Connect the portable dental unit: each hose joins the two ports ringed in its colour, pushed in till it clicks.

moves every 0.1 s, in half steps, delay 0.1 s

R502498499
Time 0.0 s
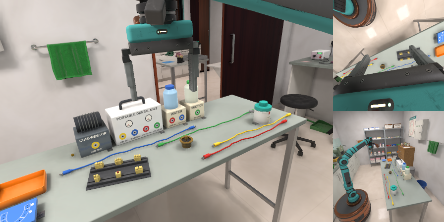C523 R501532345500600500403500477110

E501509
E505532
E510565
E516599
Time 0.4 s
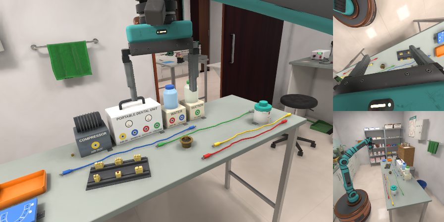C523 R501532345500600500403500477110

E520625
E523639
E522639
E520625
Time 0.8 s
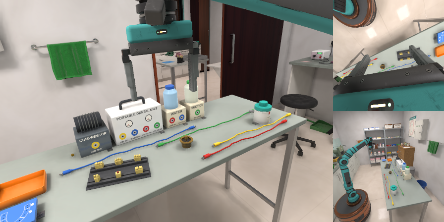C523 R501532345500600500403500477110

E515598
E510562
hold
hold
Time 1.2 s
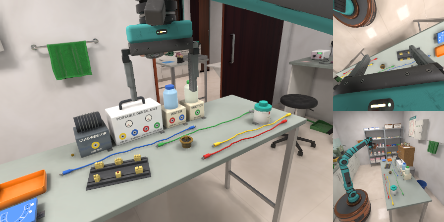C523 R501532345500600500403500477110

hold
hold
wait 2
R505510522508504502500
R507526549516508504500
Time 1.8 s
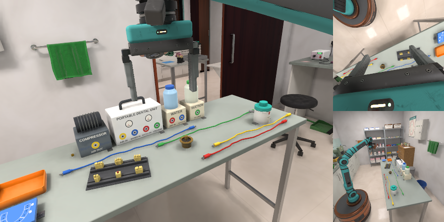C523 R501532346500600500403500477110

R512544581525514506500
R513554599531518507500
R517560611537520507500
R517562616538520504500
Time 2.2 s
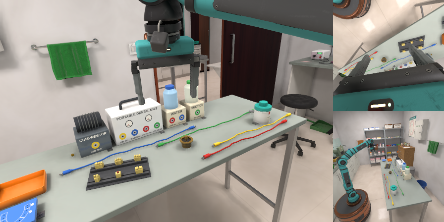C523 R502540360498599515401500485110

R517564619538522503500
R516566618538522502460
R518566617536524500460
R521564615536526499460
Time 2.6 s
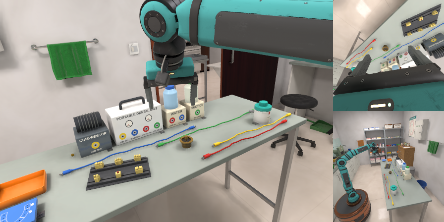C523 R505552382500593537400500499093

R521564614532528498460
R520566613530530497474
R521566613526532498500
R522566612522536497500
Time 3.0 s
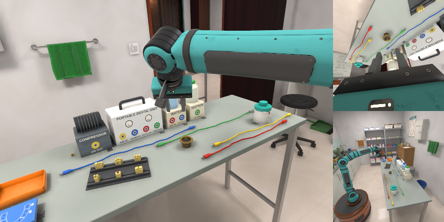C523 R508565402509584553401500516038

R523564610518538497500
R523564610513540495500
R524564610509542495500
R523562609507542497500
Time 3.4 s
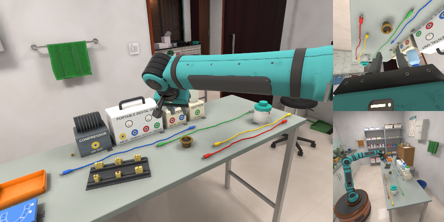C523 R511577422524579557408500539038

R523560611505542497500
R523560608504542498500
R521560608502542499500
R522562605502542499500
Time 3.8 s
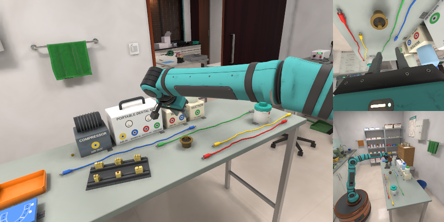C523 R515588442539577550421500562038

R522562604502542499500
R519562601501540499500
R517560591500536500500
R516556577500530500500
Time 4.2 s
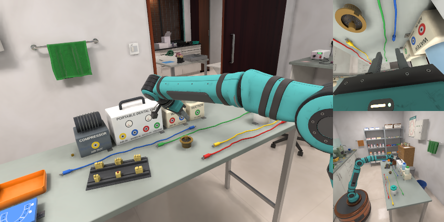C523 R518600461551577539440500580038

R512546555500524500500
R509538537500516500500
R506522517
R503508506
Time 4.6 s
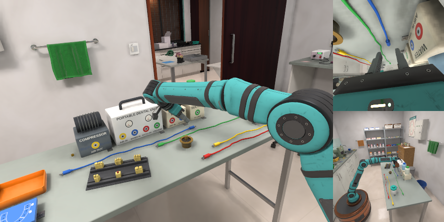C523 R520609471556577531452500588038

hold
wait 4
R504494497
hold
hold
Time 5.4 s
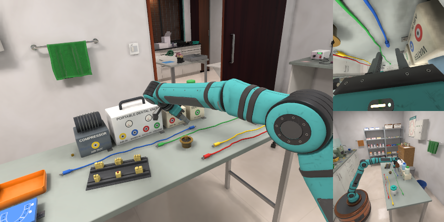C523 R520610472556577531452500588038

hold
hold
R516512504
R531530510502502501500
R543546517
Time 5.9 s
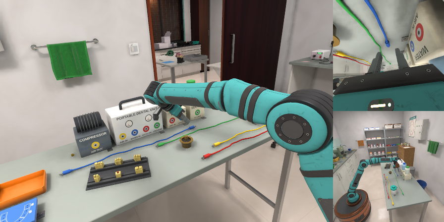C523 R521611472556577531452500588038

R541550516
R530544512
R516536504
R506520501
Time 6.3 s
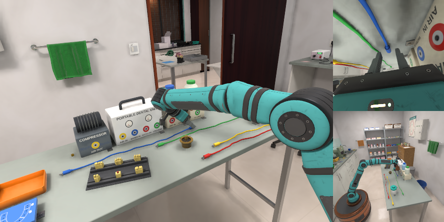C523 R527620475556577531453500588038

hold
R503498499500500500500
R503496499500500500462
hold
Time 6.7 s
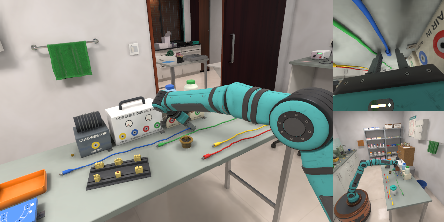C523 R528622475556577531453500588038

hold
hold
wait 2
R502478496501494498500
R502458496501486498500
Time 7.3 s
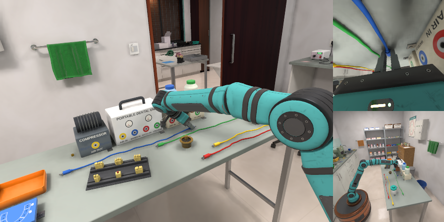C523 R528622475556577531453500588013

R505450496501474498500
R505458496504464498500
R504474498504458498500
R502484497504456498500
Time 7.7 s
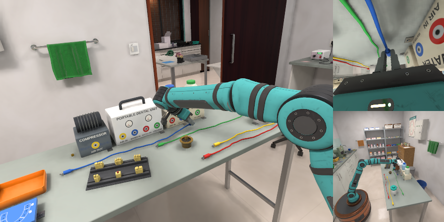C523 R528615475553576538441500581013

R501490498503456497500
R501492499501456499500
R500490503500456500500
R499488508498456504500
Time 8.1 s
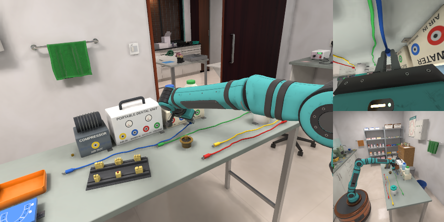C523 R528613475542574553421501562013

R496478519492458506500
R491468528486460508500
R488466530487458506500
R489474524492458506500
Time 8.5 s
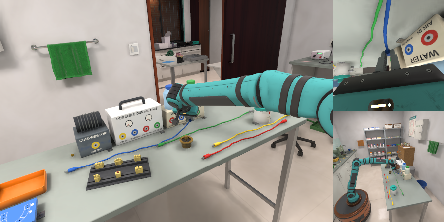C523 R527610478525577558408501539013

R492484513497456503500
R493492506499456502500
R492496502502456500500
R494500501502456500500
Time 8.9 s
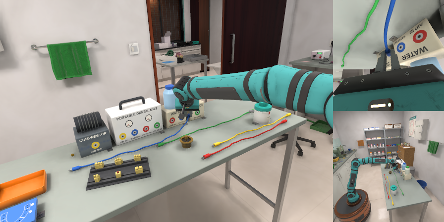C523 R525607481508580559401500513013

R494502498504456500500
R494504496504456502500
R494504496504456502500
R495510495504456503500
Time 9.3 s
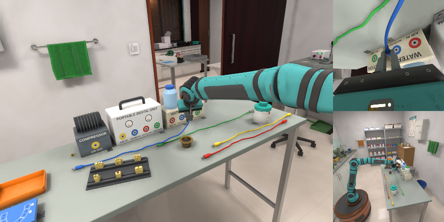C523 R523608482491579561401500485013

R495510497503460503500
R495510496504466501500
R496510501504472501500
R495512502504480502500
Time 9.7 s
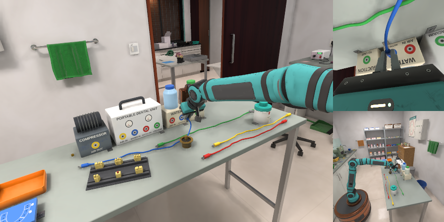C523 R522610481476577558408500461013

R496510503502488501500
hold
hold
hold
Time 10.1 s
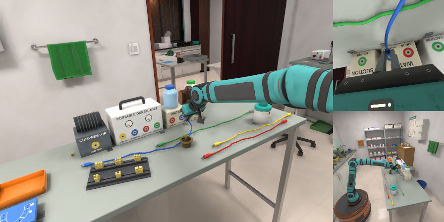C523 R521613482470577557412501453013

R501498503499498502500
R497498505
R495500509
R494498511
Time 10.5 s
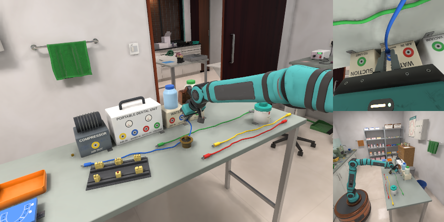C523 R520613482469577556412500452013

R495498513
R494496515
R494498515
R494498515
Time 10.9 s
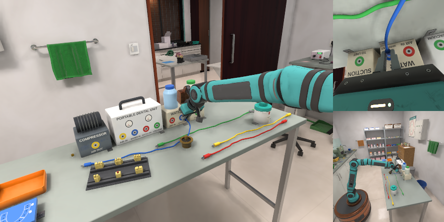C523 R519613485469577556412500452013

R492498518
R491500520
R490500522
R490500522
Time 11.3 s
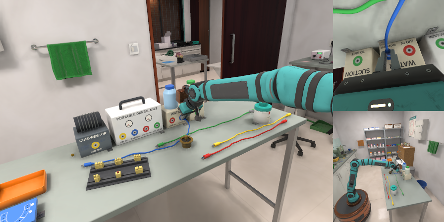C523 R518613487469578555412500452013

hold
R493500517
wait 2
R497498510
R499496502
